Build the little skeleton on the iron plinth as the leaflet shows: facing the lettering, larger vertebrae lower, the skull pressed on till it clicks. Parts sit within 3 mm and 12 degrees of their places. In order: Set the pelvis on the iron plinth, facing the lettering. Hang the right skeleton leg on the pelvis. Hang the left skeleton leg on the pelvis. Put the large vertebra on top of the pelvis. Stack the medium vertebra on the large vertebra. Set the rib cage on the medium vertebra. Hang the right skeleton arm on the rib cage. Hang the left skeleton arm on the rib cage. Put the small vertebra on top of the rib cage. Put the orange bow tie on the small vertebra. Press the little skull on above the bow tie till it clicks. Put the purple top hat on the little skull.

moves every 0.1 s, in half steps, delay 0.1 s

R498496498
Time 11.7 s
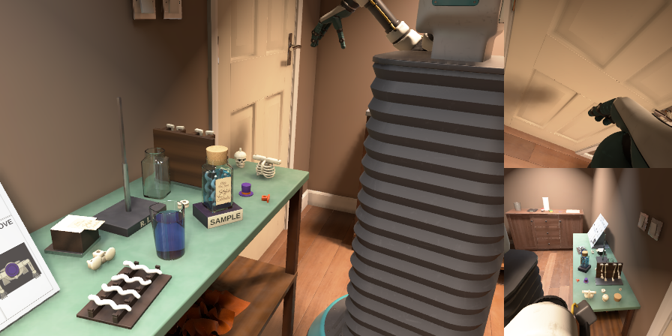C520 R565528649500600500417500556096t515488623i521606624m504606625r487607622l472604602e638531607

Rm500498500
Ri498500500m500481499r500489501l500498501
Ri496500500m500456485r500458494l502476507
Ri495500500m502446462r502437467l506446496
Rm502461457r503451448l507440468
Ri498500500m502484471r502479458l505464455
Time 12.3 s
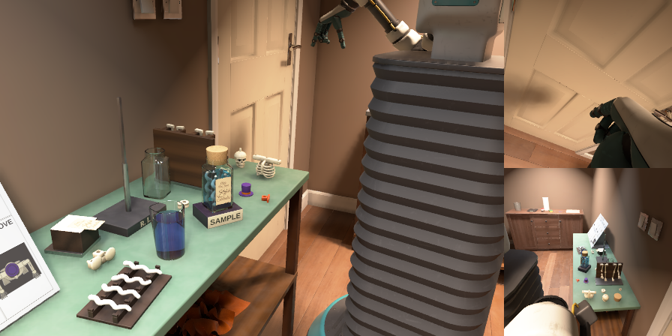C520 R565528650500600500417500556073t515488623i516604624m505547590r489542589l477548596e638531607

Rl501490466
Rm500499494l500501485
Rm500500495r500500498
Rr500500498l500501497 B500502500
Rr500500498 B498508501
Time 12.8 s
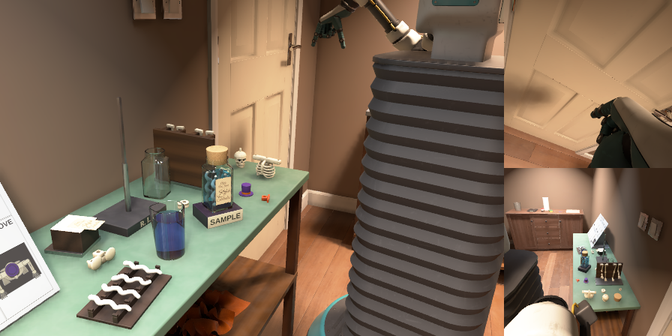C520 R565528650500600500417500556072t515488623i515606624m506544575r490539569l478539561e638531607

Rr500500498 B497516503
B495525505
Rr500501499l501500500 B493533506
Rr500501499 B491540508
B490546509
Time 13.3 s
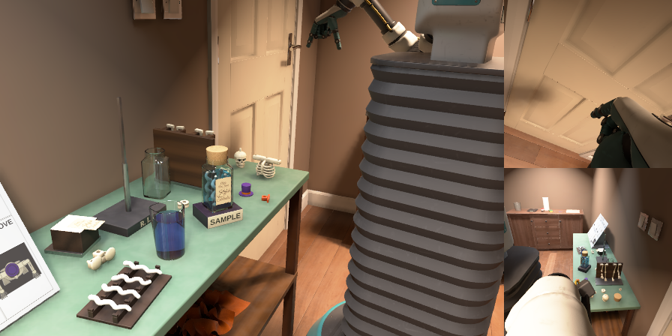C520 R557528635500600500416500555072t515488623i515606624m506544574r490540567l479539560e630532593

B490551510
B489556510
B488558511
R500498498 B487562512
B486563512
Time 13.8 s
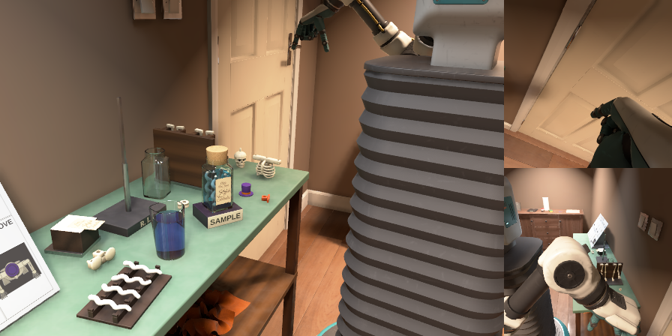C520 R541528605500600500414500551072t515488623i515606624m506544574r490540567l479539560e616531567

B486564512
B487562512
B488559511
B488556510
B489553510
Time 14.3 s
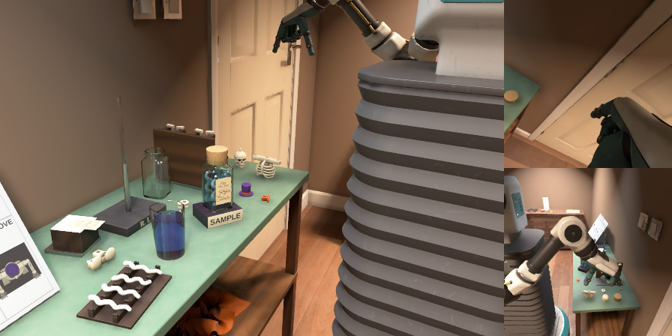C520 R525528571500600500412500548072t515488623i515606624m506544574r490540567l479539560e603531536

B490548509
B491542508
B493535507
B494528506
B496520504
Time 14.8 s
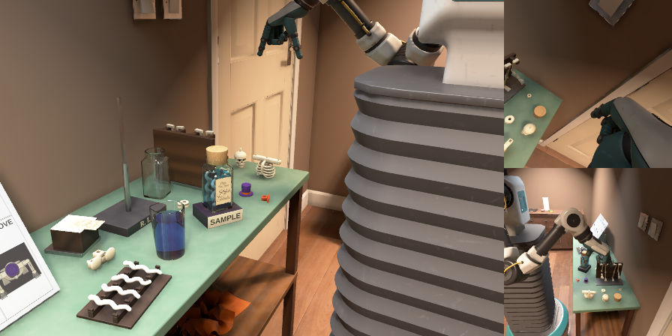C520 R515528548500600501411500545072t515488623i515606624m506544574r490540567l479539560e594531516

B497512502
B499505501
B500506501
B499513502
B498523504
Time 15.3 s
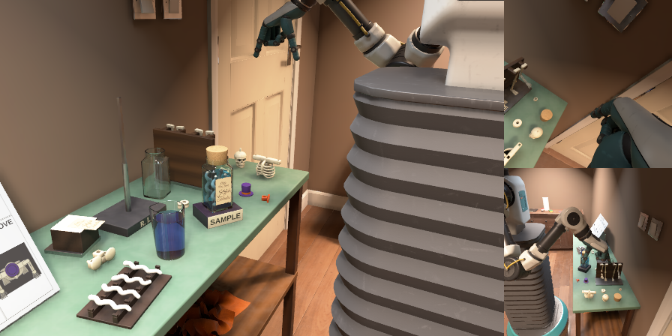C520 R514528545500600500410500545072t515488623i515606624m506544574r490540567l479539560e592531512

B498532506
B497541508
B496548509
B496554510
B496558510
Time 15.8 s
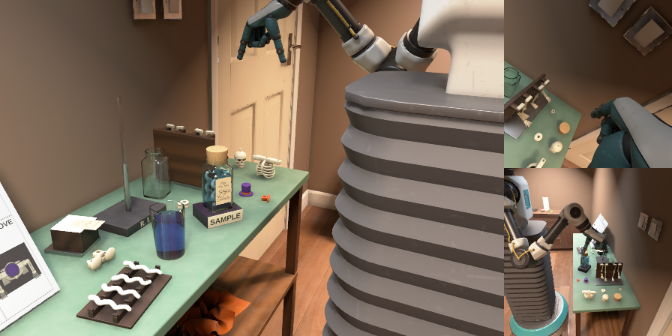C520 R501528520500600500409500542072t515488623i515606624m506544574r490540567l479539560e579532489

B495562511
B495564512
B495566512
B494568512
B494566512
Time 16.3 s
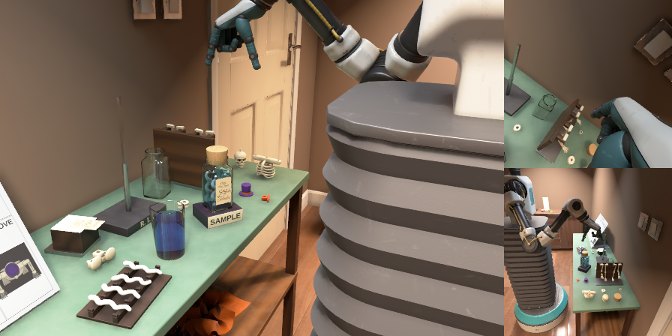C520 R484528484500600500407500538072t515488623i515606624m506544574r490540567l479539560e564531458

B495563512
B495560512
B496556510
B496550509
B497543508
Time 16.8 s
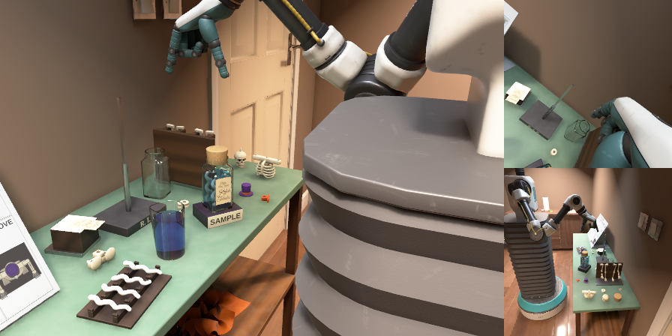C520 R470528452500600500406500534072t515488623i515606624m506544574r490540567l479539560e552531429

B497535507
B498527505
B498519503
B499510502
hold
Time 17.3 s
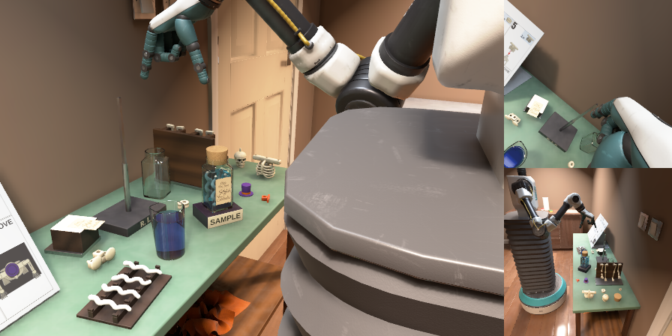C520 R464528438500600500405500533072t515488623i515606624m506544574r490540567l479539560e547531417

hold
hold
hold
hold
R499498494
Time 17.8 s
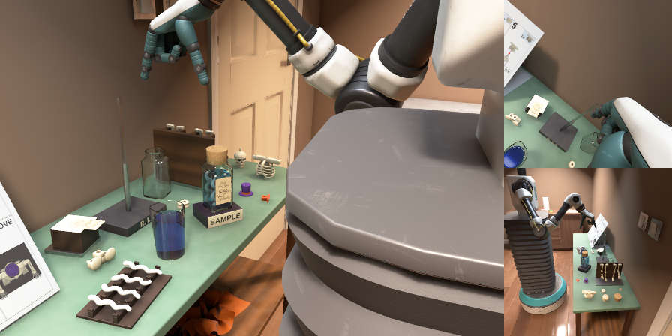C520 R464528438500600500405500533072t515488623i515606624m506544574r490540567l479539560e546531416

R500510498e507508507
R502528500e509526510
R502546498e507544509
R500552498e507550509
R498546498e504546511
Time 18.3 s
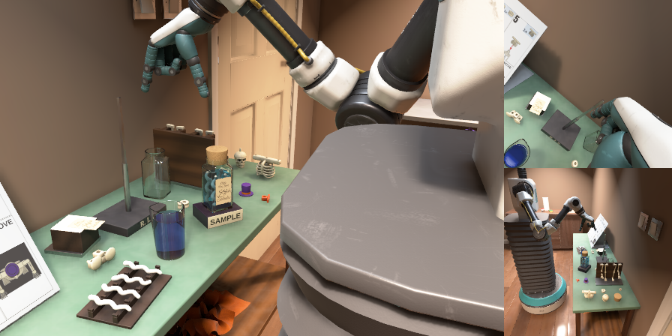C520 R465535438500600500405500533072t515488623i515606624m506544574r490540567l479539560e547536416

R498534498e504540515
R499518496e504524513
R501502496
hold
hold
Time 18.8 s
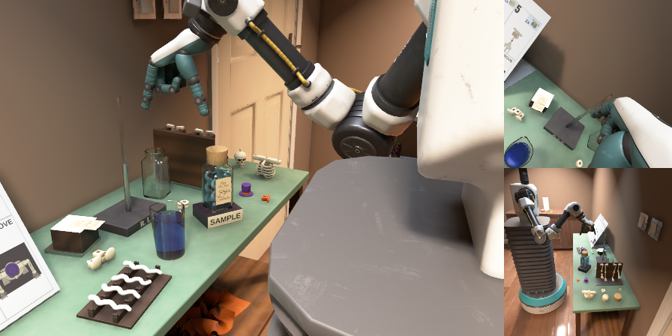C520 R464541438500600500405500533072t515488623i515606624m506544574r490540567l479539560e547544418

hold
hold
R499500496500494500500t500506502i500494502
R497502495502486500500t500512502i500489502
R493508493502478500500t500511501i500488501
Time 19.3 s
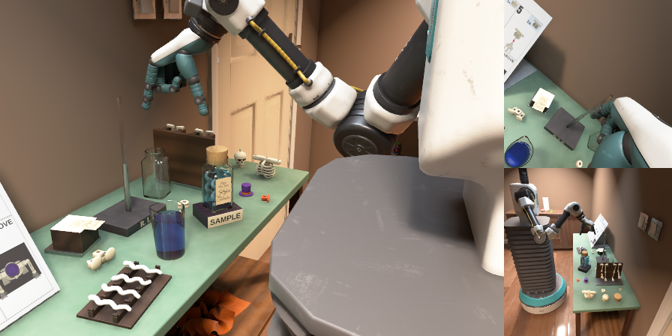C520 R464542438500600501404500529063t515494625i515599626m506544574r490540567l479539560e548544419

R488516490502474500500t500511500i500489500
R480526485502468500500t500509499i500490499
R473534481502464500500t500510500i500496500
R469540477502460502500t500504500i500495500
R468542474502460502500t499500500i500499500
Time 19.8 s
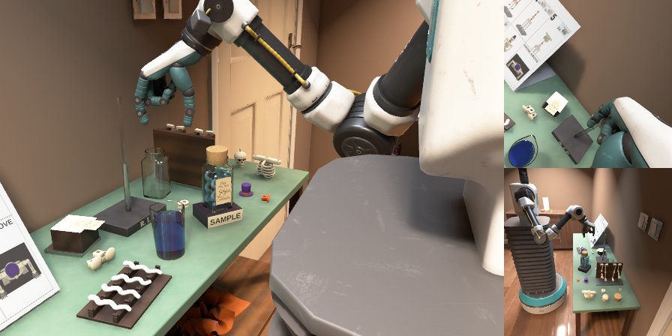C520 R459549435499600502400499502041t515509625i515586626m506544574r490540567l479539560e546546416

R466544474502460502500t501514499i501483499m500500499r500500498l500500499
R466544474504460503500t500503500i500498500m501500500r500500499l500499500
R464546472504458503500t501519497i501482497m500500499r500500499l500500499
R467544470502460502500t499495500i499507500m500500501r500500501l500500501
R467542470502460502500
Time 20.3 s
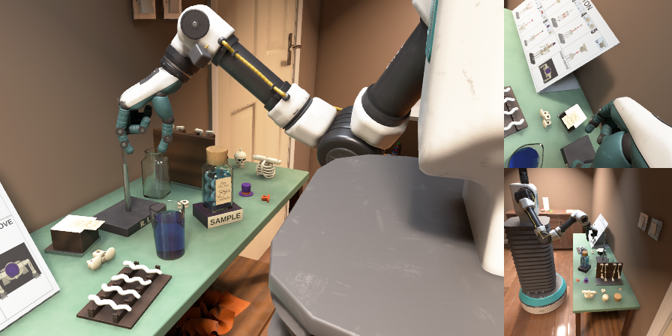C520 R450560429497600503405498468021t515522624i516571624m506544574r490540566l479539559e538549409

R469540470504460503500i499511501
R469540470504460503500t500496500
R467538470504460501500
R467538470504460501500
R467536470504458501500
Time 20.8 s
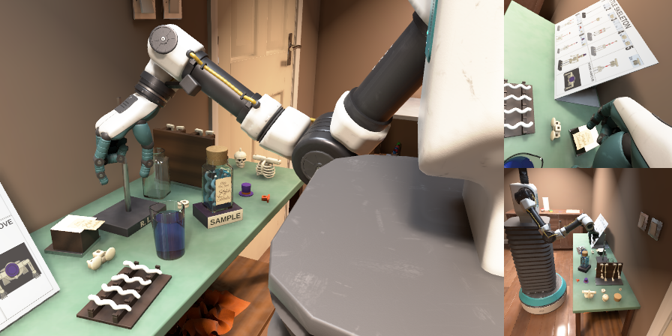C520 R442571422495600504421499438036t515511624i515582625m506544575r490540566l479539560e527549401

R469536470504458503500
R468536472504460503500
R474534475504462503500
R477532478504464503500
R483528483502468502500
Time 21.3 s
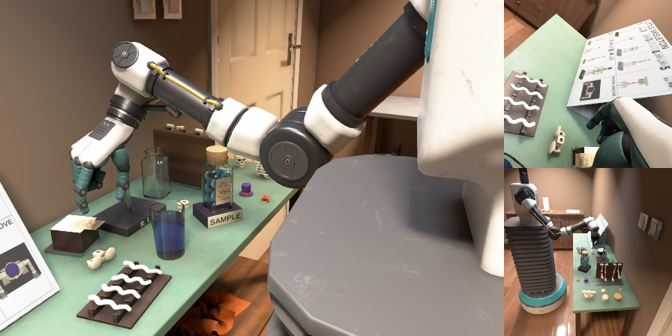C520 R435580416492600505446499416036t515511624i515582625m506544575r490540566l479539560e516545396

R488524488502472502500
R495518491502478500500
R499514494502486500500
R501508496
R501502496500498500500
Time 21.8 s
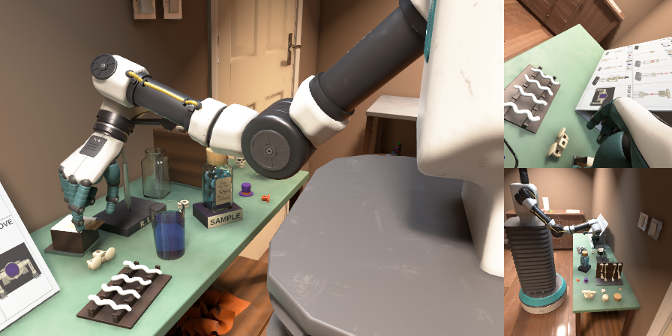C520 R433586414490599504460500408036t515511624i515582625m506544575r490540566l479539560e511542395

hold
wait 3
R502494498
R502492498
hold
hold
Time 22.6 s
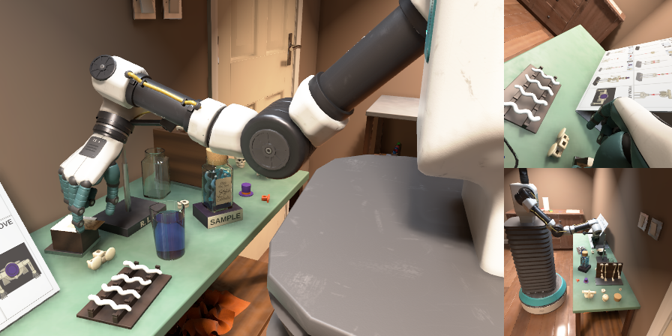C520 R433585414491599504461500408036t515511624i515582625m506544575r490540566l479539560e511542395

hold
R501516492504502501500
R500536486506504499500
R502550478509504497500
R501550480511504496500
R505552485509504495500
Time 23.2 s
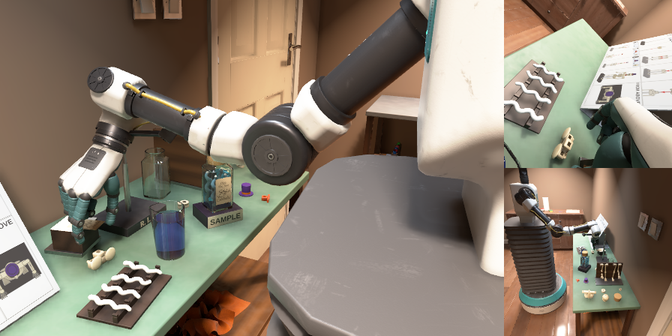C520 R433592412492599508459504409036t515511624i515582625m506544575r490540566l479539560e511545391

R504550490507502497500
R502540498504502499500
R502530500
R500514500
hold
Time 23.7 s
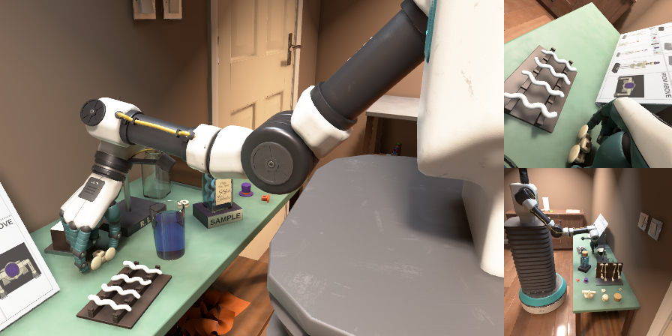C520 R433603411494599512457508410036t515511624i515582625m506544575r490540566l479539560e511545389

hold
R502504500
R502506500
hold
R502506500
Ri500501500
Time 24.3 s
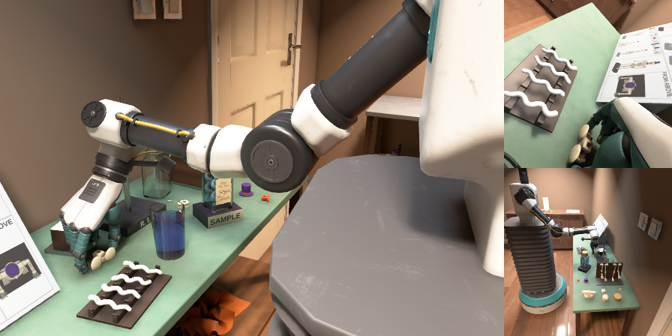C520 R433603411493599511458508410036t515511624i515582625m506544575r490540566l479539560e511545389

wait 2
R502506500t500505500i499495500
hold
Rt500505500i500495500
Rt500504500i500495500
Rt500504500
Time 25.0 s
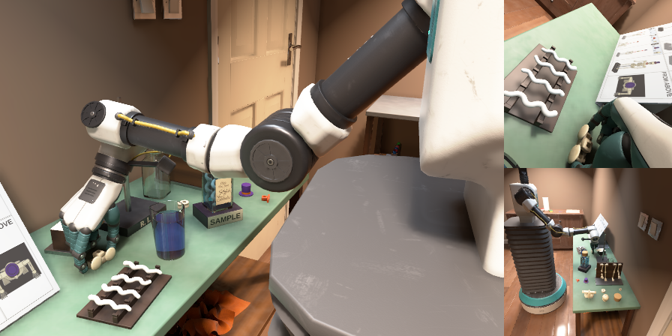C520 R433603411493599511458507410030t515517624i515580625m506544575r490540566l479539560e510545389

hold
Rt500503500i501495500
Rt500503500
Rt500504500
Rt500504500i500500501
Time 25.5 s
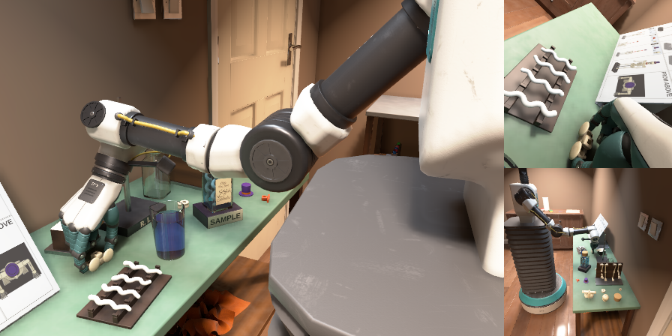C520 R433603411493599511457507410025t515521624i515578625m506544575r490540566l479539560e510545389

Rt500504500
Rt500502499i501496500m500500499r500500499l500500499
Rt500505499i501491499m500500497r500500497l500500498
Rt500508498i501487498l501500497
R504500501m500500497r500500497
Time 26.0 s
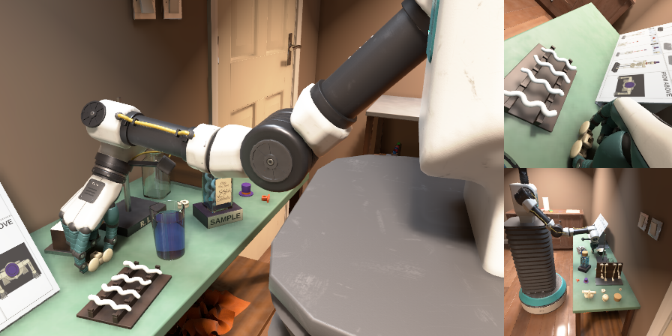C520 R433603411493599511457507410022t515524624i515578625m506544572r490540564l479539558e510545389

R504488501503504496500t501509498m500500497r500500497l501501497
R507474497503512496500i502488499m500500497r500500497
R510462490502522498500m500500497r500500497l500500498
R515452484500530498500m500500497r500500497l500500498
R514438486499536496500
